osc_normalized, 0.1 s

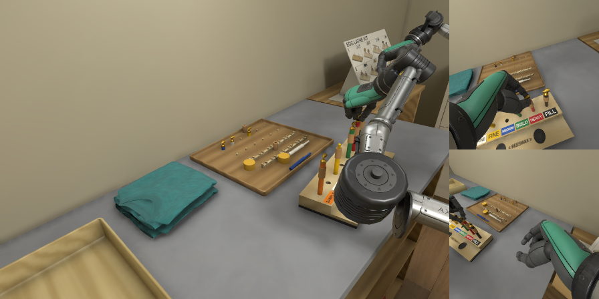R 612 -345 192, -20 54 -82, 94 35 0, 8, tips 15 30 124, 15 64 125, 6 43 74, -10 40 66, -22 39 59. L 570 -48 150, 10 -36 -93, -99 -16 -4, 0, tips 16 -39 125, 17 -55 126, 6 -44 65, -10 -42 58, -22 -41 52. Base. Camera 256 735 489, 66 -57 -48, -68 -73 -7

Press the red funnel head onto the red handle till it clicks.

[0.000, 0.000, 0.000, 0.000, 0.000, 0.000, 0.83, 0.000, 0.000, 0.000, 0.000, 0.000, 0.000, 0.000, 0.000, 0.000, 0.000, 0.000, 0.000, 0.000, 0.000, 0.000, 0.000, 0.000, -0.013, 0.000, 0.000, 0.000, 1.00, 0.000, -0.007, -0.007, -0.001, 0.013, -0.007, 0.000, 0.000, 0.000, 0.000, 0.000, 0.000, 0.000, 0.000, 0.000, 0.000, 0.000, 0.000]
